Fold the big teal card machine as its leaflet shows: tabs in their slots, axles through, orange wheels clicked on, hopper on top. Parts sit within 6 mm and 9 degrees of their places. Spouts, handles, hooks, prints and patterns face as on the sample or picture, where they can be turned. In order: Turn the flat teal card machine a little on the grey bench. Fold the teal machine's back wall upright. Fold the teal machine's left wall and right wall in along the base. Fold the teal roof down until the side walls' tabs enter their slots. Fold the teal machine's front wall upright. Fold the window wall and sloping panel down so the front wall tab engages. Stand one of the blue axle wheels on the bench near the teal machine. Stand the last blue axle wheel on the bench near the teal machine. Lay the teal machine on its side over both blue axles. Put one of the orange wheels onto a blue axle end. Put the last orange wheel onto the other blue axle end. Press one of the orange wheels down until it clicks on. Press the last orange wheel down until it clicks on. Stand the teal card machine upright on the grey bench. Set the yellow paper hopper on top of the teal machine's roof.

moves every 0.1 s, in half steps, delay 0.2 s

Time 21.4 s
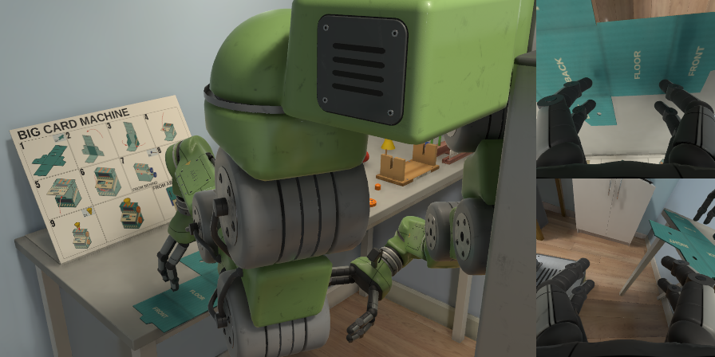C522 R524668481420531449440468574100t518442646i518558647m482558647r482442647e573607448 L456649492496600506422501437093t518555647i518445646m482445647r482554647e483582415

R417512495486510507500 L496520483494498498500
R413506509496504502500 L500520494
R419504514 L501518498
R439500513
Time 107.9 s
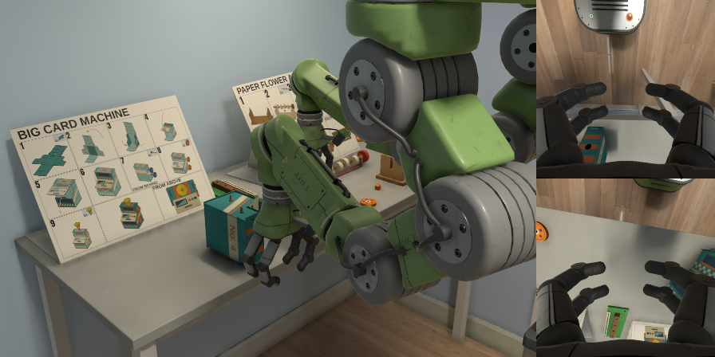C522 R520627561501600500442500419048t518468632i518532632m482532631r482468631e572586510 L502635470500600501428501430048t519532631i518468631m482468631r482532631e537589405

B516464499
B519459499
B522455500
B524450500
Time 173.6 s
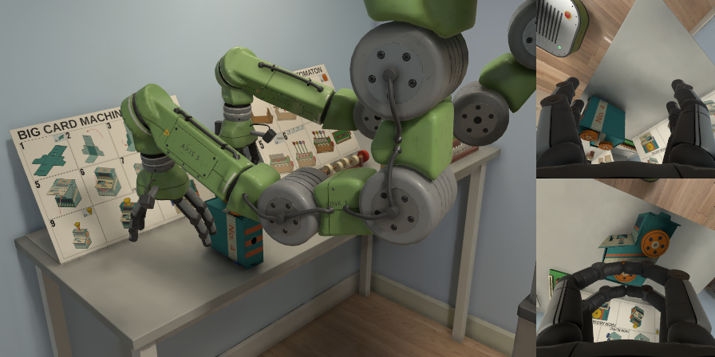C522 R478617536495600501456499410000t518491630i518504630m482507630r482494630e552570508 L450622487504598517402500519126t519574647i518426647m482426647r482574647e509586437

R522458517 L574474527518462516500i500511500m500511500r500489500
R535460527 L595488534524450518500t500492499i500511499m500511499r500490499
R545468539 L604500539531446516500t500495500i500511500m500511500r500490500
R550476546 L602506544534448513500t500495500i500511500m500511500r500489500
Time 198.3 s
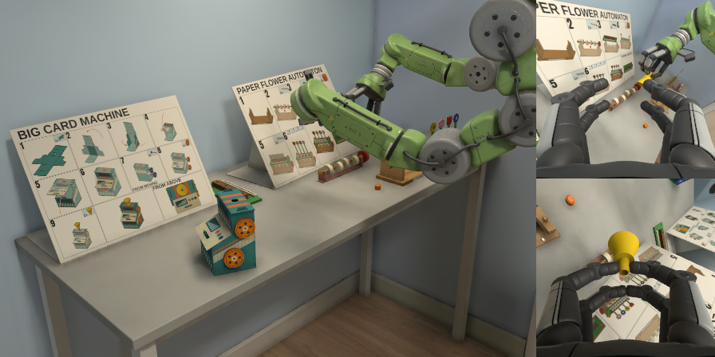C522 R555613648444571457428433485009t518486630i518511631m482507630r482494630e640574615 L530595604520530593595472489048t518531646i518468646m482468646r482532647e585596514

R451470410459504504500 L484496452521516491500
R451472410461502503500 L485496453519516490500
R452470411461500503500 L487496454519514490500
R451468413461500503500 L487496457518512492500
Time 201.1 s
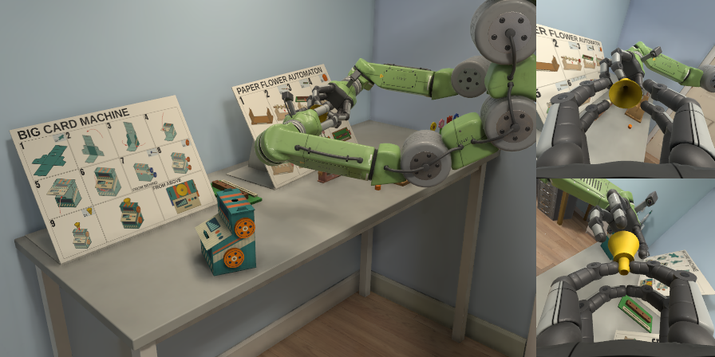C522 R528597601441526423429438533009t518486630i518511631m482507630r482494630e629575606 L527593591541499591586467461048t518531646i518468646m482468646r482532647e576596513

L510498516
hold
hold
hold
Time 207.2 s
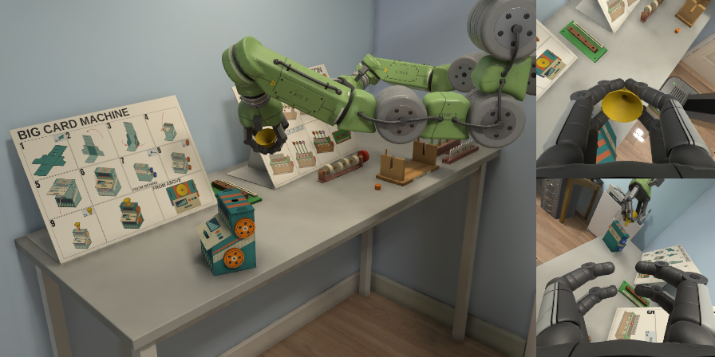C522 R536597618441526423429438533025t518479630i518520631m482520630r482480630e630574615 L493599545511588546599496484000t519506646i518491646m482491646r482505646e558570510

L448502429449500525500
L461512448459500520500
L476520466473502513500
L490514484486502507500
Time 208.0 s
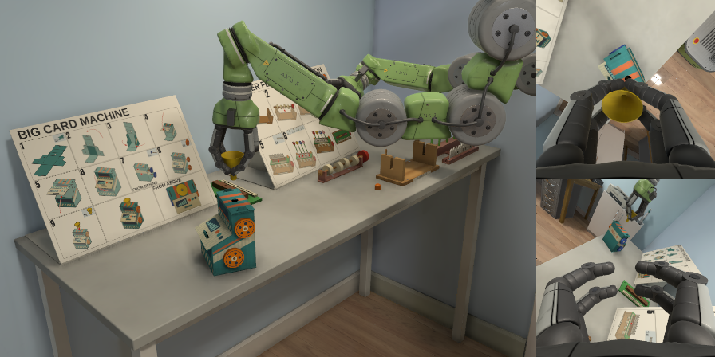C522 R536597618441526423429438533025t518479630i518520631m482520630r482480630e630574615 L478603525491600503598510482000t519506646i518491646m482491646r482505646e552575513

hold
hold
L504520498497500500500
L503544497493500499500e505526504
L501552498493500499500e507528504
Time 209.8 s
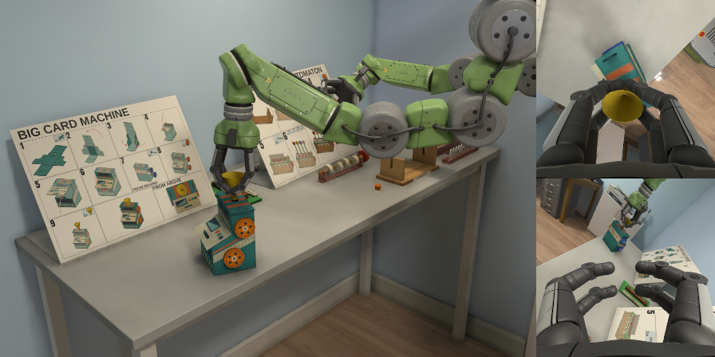C522 R536597618441526423429438533025t518479630i518520631m482520630r482480630e630574615 L477614524491600497598509481000t519506646i518491646m482491646r482505646e554581514

L503512500501500496500
L501514498502500491500
L498514499502500489500
L500512500504500490500
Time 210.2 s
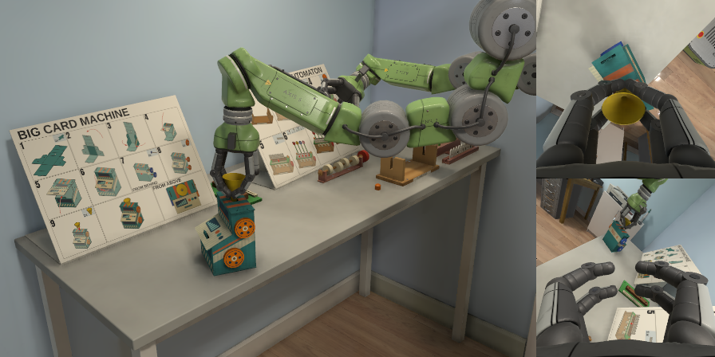C522 R536597618441526423429438533025t518479630i518520631m482520630r482480630e630574615 L477617524494600498598506481000t519505646i518492645m482491646r482504646e553580514

L501506498504500493500
L504502498
L506498500501500498500
hold
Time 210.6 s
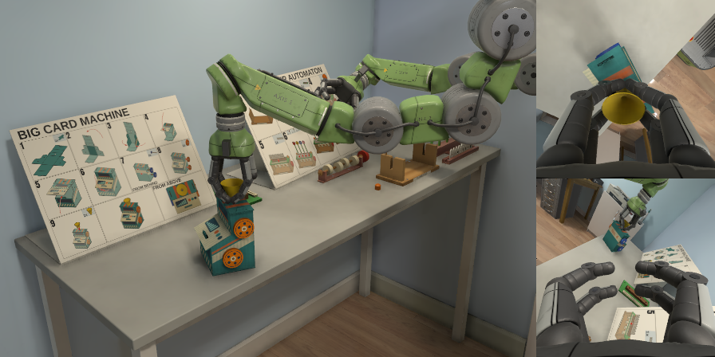C522 R536597618441526423429438533025t518479630i518520631m482520630r482480630e630574615 L477619524500600500598500481000t519505646i518492645m482491646r482504646e551578513

L503498500
hold
hold
hold
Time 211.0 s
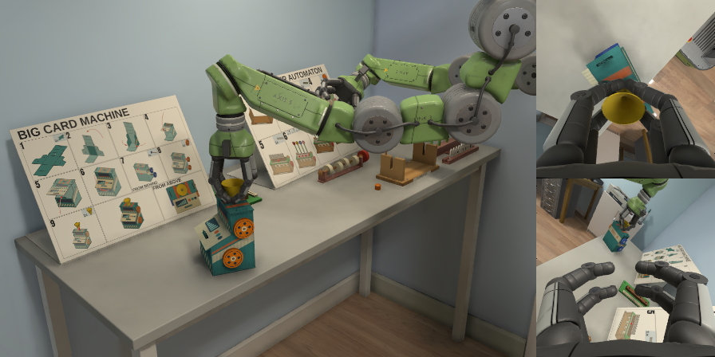C522 R536597618441526423429438533025t518479630i518520631m482520630r482480630e630574615 L477619524500600500598500481000t519505646i518492645m482491646r482504646e551578513

L503488500493500502500
L506478500489500504500
L504476501489500504500
Re497500503 L506482500492498503500e503484508
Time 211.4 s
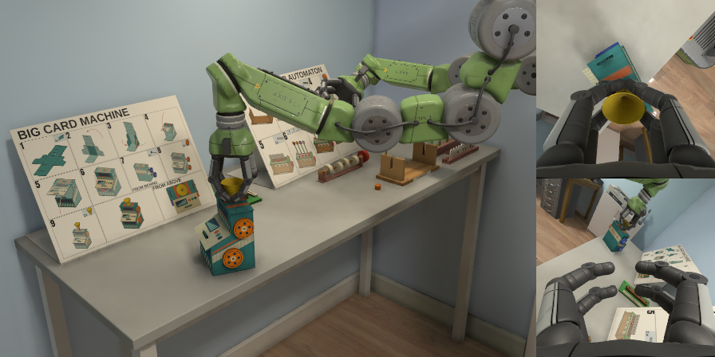C522 R536597618441526423429438533025t518479630i518520631m482520630r482480630e630574615 L477617524499600496598500481000t519505646i518492645m482491646r482504646e551577514

L504488501
L503494500499500502500
hold
hold
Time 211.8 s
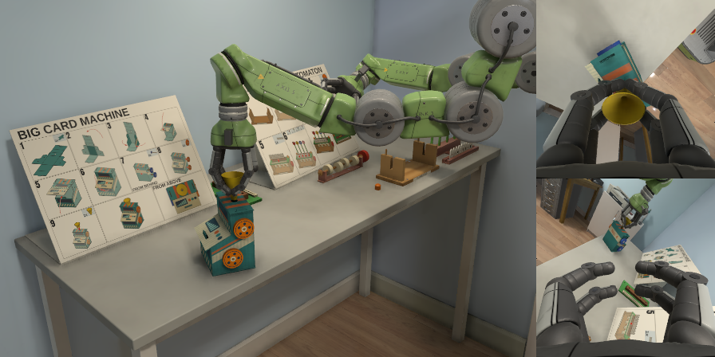C522 R536597618441526423429438533025t518479630i518520631m482520630r482480630e630574615 L477615524497600492598501482000t519505646i518492645m482491646r482504646e552575515

hold
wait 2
L504498498
L503500497502500501500
L500504497503500503500
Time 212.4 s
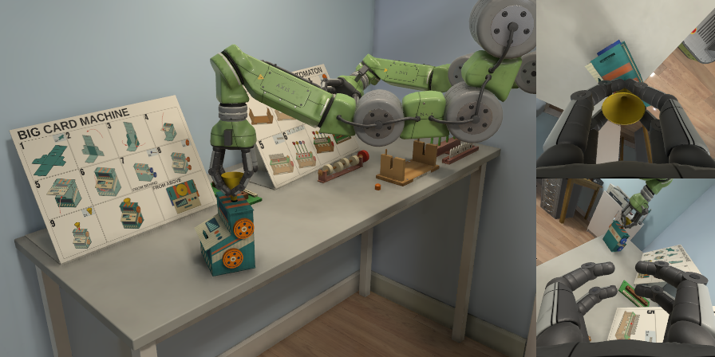C522 R536597618441526423429438533025t518479630i518520631m482520630r482480630e630574615 L477615524497600492598501482000t519505646i518492645m482491646r482504646e552575515

L501508498
L503508500
L503512500503500497500
L503518500507500495500
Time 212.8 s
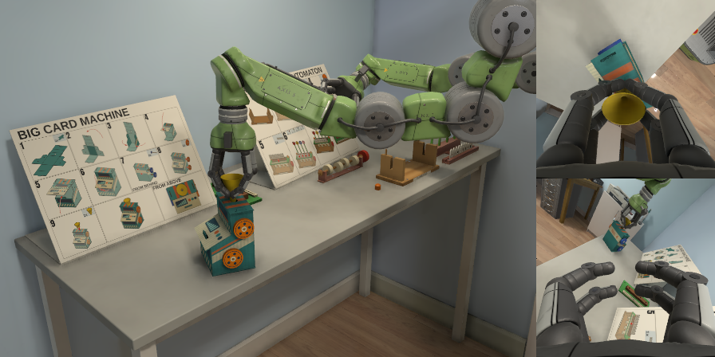C522 R536597618441526423429438533025t518479630i518520631m482520630r482480630e630574615 L477616524496600493598503482000t519505646i518492645m482491646r482504646e552577515

L501518498507500495500
L500512497507500498500i500504499
L503506497505500497500r500495498
L506506500
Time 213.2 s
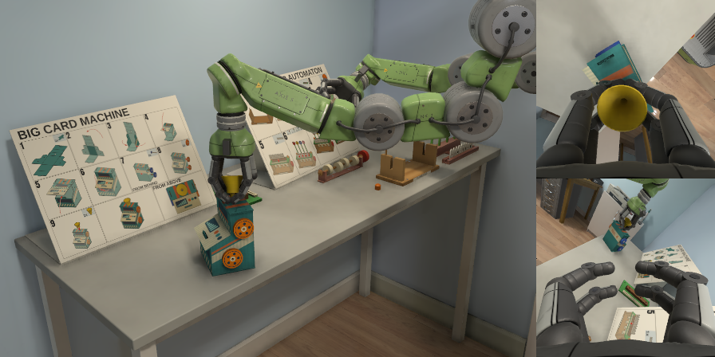C522 R536597619441526423429438533025t518479630i518520631m482520630r482480630e630574615 L477619524499600498598501482000t519505645i518492645m482491646r482504645e551577514

hold
L503506500500500500500
hold
hold
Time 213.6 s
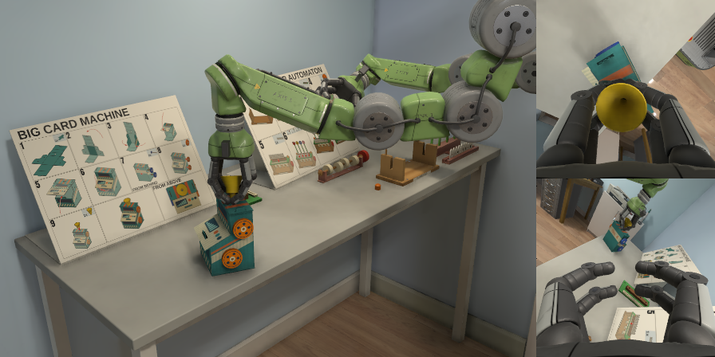C522 R536597618441526423429438533025t518479630i518520631m482520630r482480630e630574615 L477619523500600500598500482000t519505645i518492645m482492646r482504646e551577513

L504498501493500499500
L505490504486500498500
L502482504483500498500
L502476504483500498500
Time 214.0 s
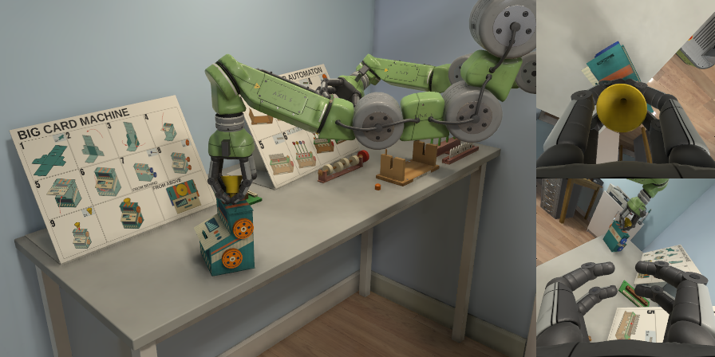C522 R536597618441526423429438533025t518479630i518520631m482520630r482480630e630574615 L477619524501600495598498482000t519505646i518492645m482492646r482504646e550576515

L505478504486500498500
L506484502489500498500
hold
hold
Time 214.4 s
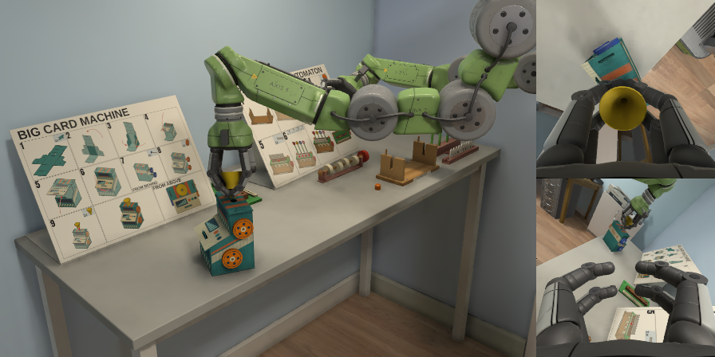C522 R536597619441526423429438533025t518479630i518520631m482520630r482480630e630574615 L477615524502599484598495482000t519505646i518492645m482492646r482504646e549572518

hold
hold
L503496500
hold
hold
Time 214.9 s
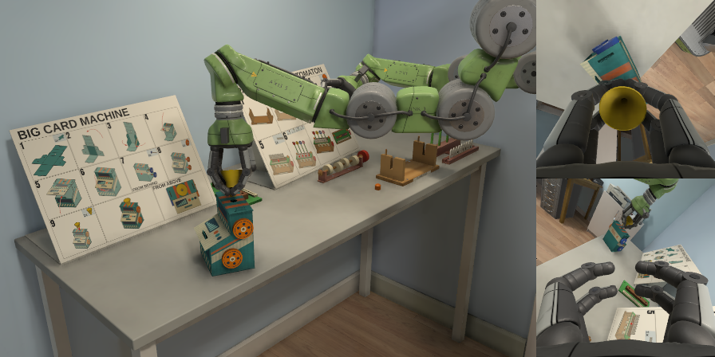C522 R536597618441526423429438533025t518479630i518520631m482520630r482480630e630574615 L477615524502599484598495482000t519505646i518492645m482492646r482504646e549572518

hold
L503500500
L501500498
L501502498
L503506500
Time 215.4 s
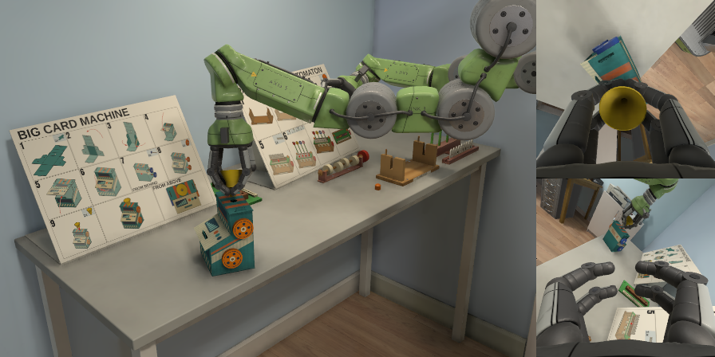C522 R536597618441526423429438533025t518479630i518520631m482520630r482480630e630574615 L477615524502599484598495482000t519505646i518492645m482492646r482504646e549572518

L504510498503500500500
L504510498507500501500
L504512495513498503500
L504512495517500504500
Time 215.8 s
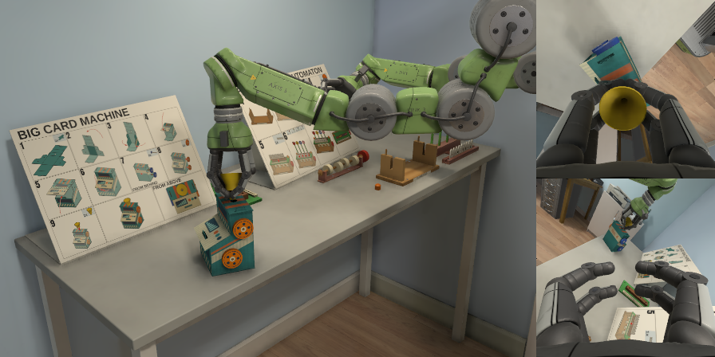C522 R536597619441526423429438533025t518479630i518520631m482520630r482480630e630574615 L477617524502599486598495482000t519505646i518492645m482492646r482504646e549573517

L504510498520500504500
L504508498516500503500
hold
hold
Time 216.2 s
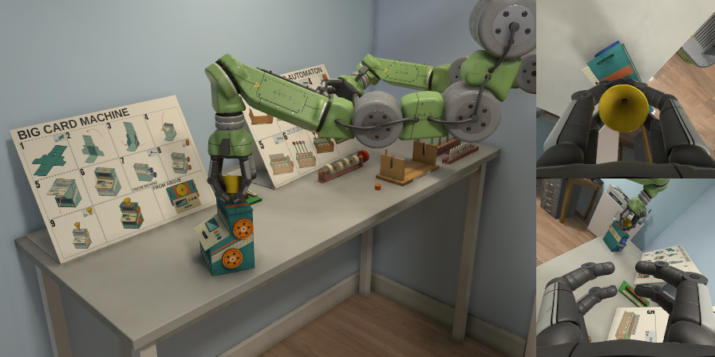C522 R536597618441526423429438533025t518479630i518520631m482520630r482480630e630574615 L477619524499600499598500482000t519505645i518492645m482492646r482504646e551576513

hold
hold
L503504500500500500500
hold
hold
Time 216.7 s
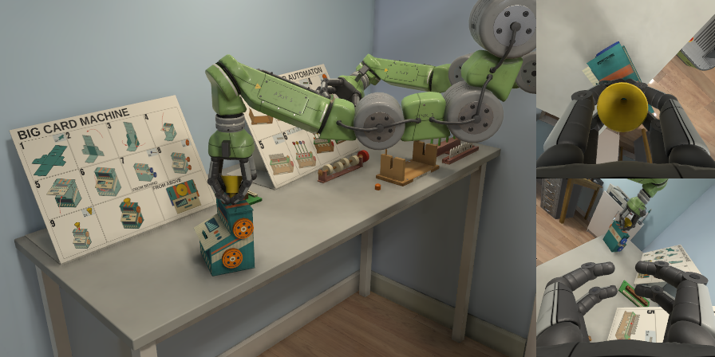C522 R536597619441526423429438533025t518479630i518520631m482520630r482480630e630574615 L477619524499600500598501482000t519505645i518492645m482492646r482504646e551576513

L503498500r500496499
L503492500t500503501i500499500m500500499r500502500
L503486500t500507501i500495501m500496501r500508501
L504482501t500508501i500494501m500494501r500509501
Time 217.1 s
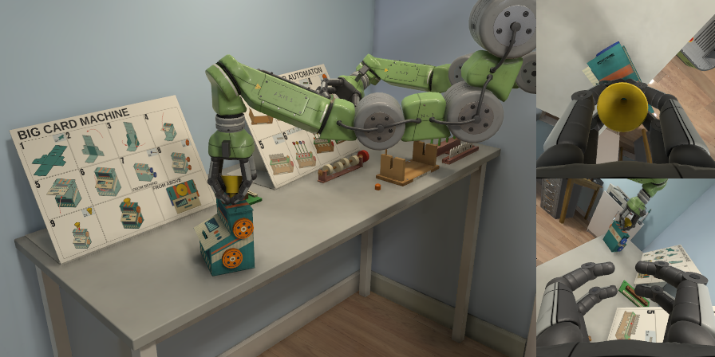C522 R536597619441526423429438533025t518479630i518520631m482520630r482480630e630574615 L477619523499600500598500482000t519505646i518492645m482492646r482504646e551576513

L504482501m500495501
L504482501r500504500
L503482500
L503482500
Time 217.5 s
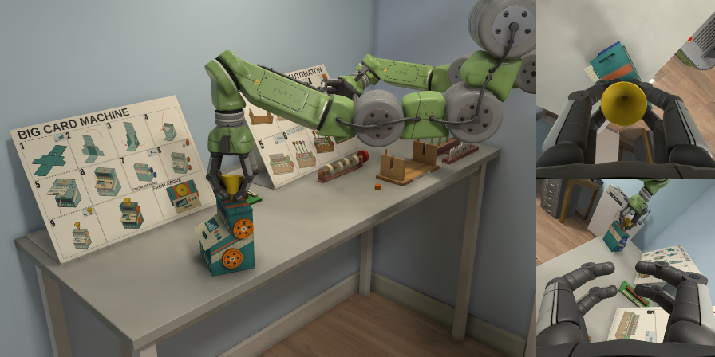C522 R536597618441526423429438533025t518479630i518520631m482520630r482480630e630574615 L477616524499600500598500482011t519513647i518487646m482487647r482513647e551574513

L503484500
L503484500
L503488500
hold
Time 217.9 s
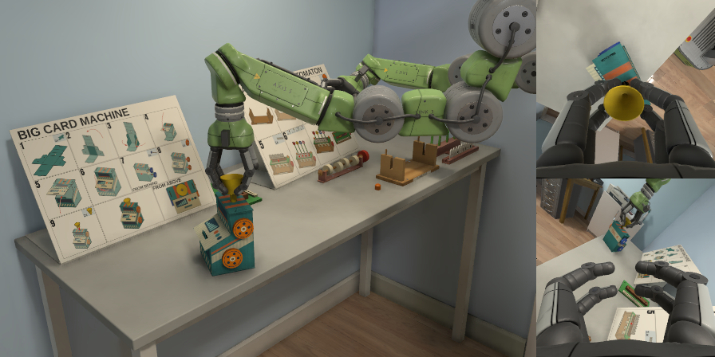C522 R536597618441526423429438533025t518479630i518520631m482520630r482480630e630574615 L477613524499600499598500482011t519514647i518486647m482486647r482514646e550572513

hold
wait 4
L500498500
L497498500
hold
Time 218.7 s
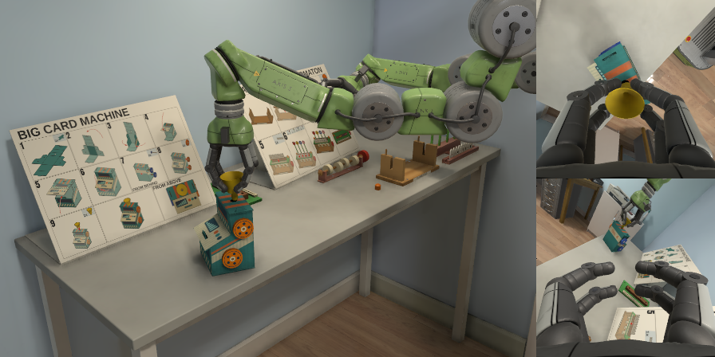C522 R536597618441526423429438533025t518479630i518520631m482520630r482480630e630574615 L476612524499600500598500482012t519514647i518486647m482486647r482514646e550571513

L502500501
L502502501
L504504501
L504504501
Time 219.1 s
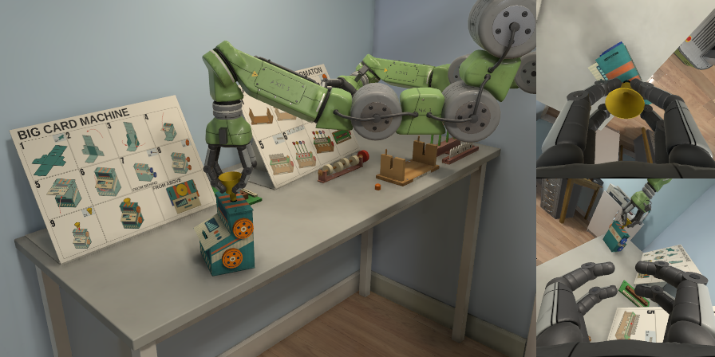C522 R536597618441526423429438533025t518479630i518520631m482520630r482480630e630574615 L476613524500600500598500482012t519514647i518486647m482486647r482514646e550572513

L504506501
L504510498
L504512498
L504512501
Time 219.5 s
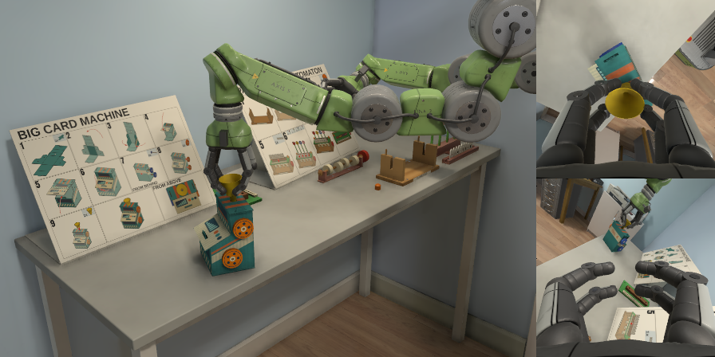C522 R536597618441526423429438533025t518479630i518520631m482520630r482480630e630574615 L476615524500600499598500482012t519514647i518486647m482486647r482514646e550573513

L504510501
L504510501
L506510500
hold
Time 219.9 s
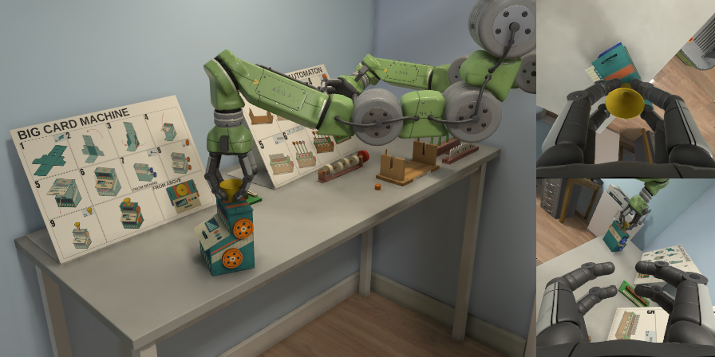C522 R536597618441526423429438533025t518479630i518520631m482520630r482480630e630574615 L476617524500600500598500482012t519514647i518486647m482486647r482514646e550575513

hold
hold
hold
hold
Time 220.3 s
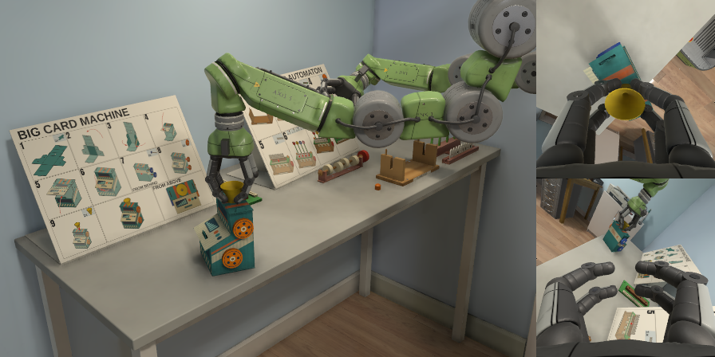C522 R536597618441526423429438533025t518479630i518520631m482520630r482480630e630574615 L476618524500600500598500482012t519514647i518486647m482486647r482514646e551575513

Lt500506500i500495500m500495500r500505500
Lt500511500i500489500m500489500r500511500
Lt500516500i500484500m500484500r500516500
Lt500517500i500482500m500482500r500518500
hold
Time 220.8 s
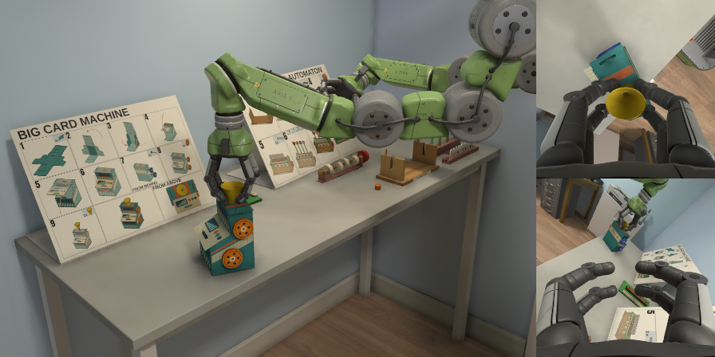C522 R536597618441526423429438533025t518479630i518520631m482520630r482480630e630574615 L476618524499600500598500482031t519524647i518477647m482477647r482523647e551575513

Lr500508500
hold
hold
L503486500
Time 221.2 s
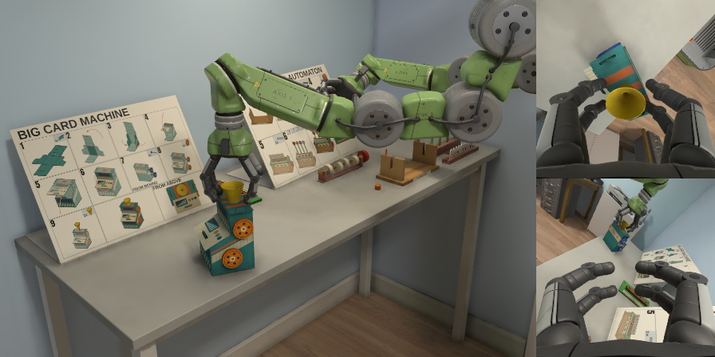C522 R536597618441526423429438533025t518479630i518520631m482520630r482480630e630574615 L476618524499600500598500482055t519536647i518465647m482464647r482535647e551575513

L503468500
L503452500
L503444500
L503438500
L503434500
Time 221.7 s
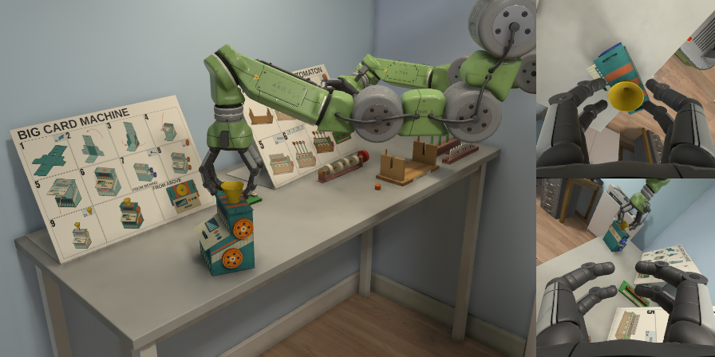C522 R536597618441526423429438533025t518479630i518520631m482520630r482480630e630574615 L476611524499600500598501482055t519536647i518465647m482464647r482536647e550570513

L503438500
L503450500
L504466501
hold
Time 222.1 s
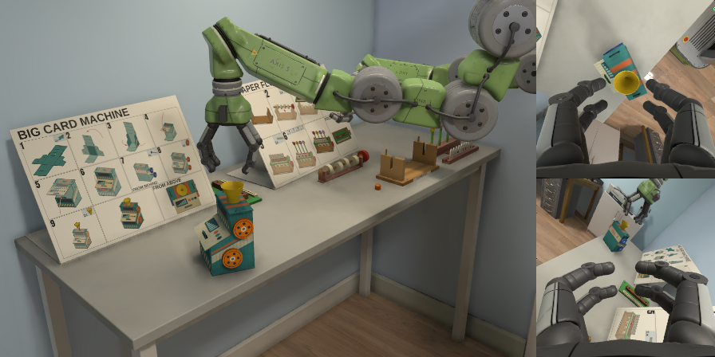C522 R536597618441526423429438533025t518479630i518520631m482520630r482480630e630574615 L476599524499600500598501482055t519536647i518465647m482464647r482536647e549560514

hold
L503498500
hold
hold
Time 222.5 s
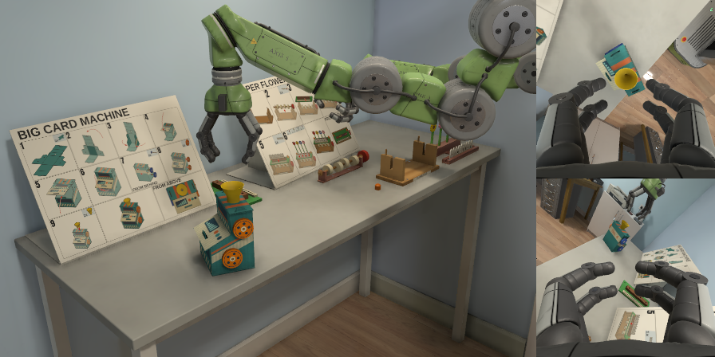C522 R536597618441526423429438533025t518479630i518520631m482520630r482480630e630574615 L476596524499600500598500482055t519536647i518465647m482464647r482536647e549558514

hold
hold
hold
hold
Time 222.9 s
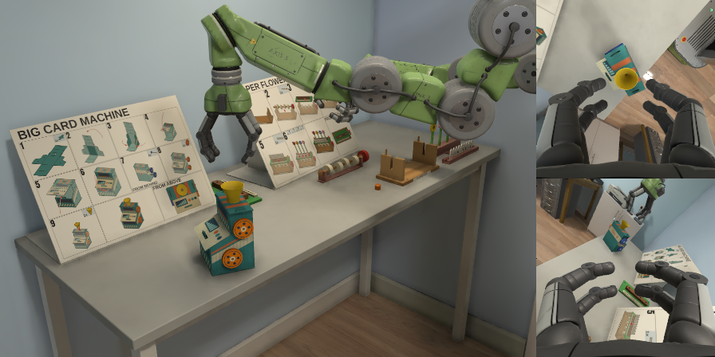C522 R536597618441526423429438533025t518479630i518520631m482520630r482480630e630574615 L476596524499600500598500482055t519536647i518465647m482464647r482536647e549558514

hold
hold
hold
hold
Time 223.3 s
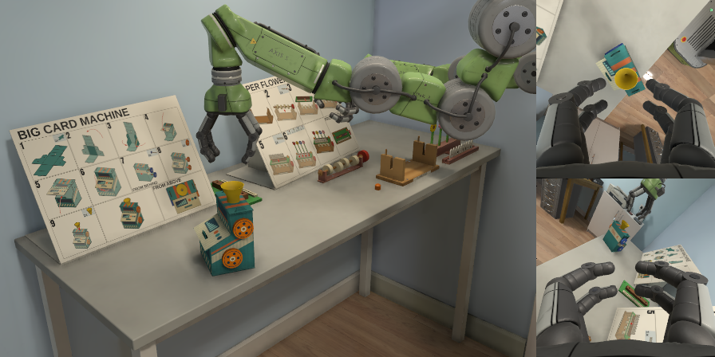C522 R536597618441526423429438533025t518479630i518520631m482520630r482480630e630574615 L476596524499600500598500482055t519536647i518465647m482464647r482536647e549558514

done
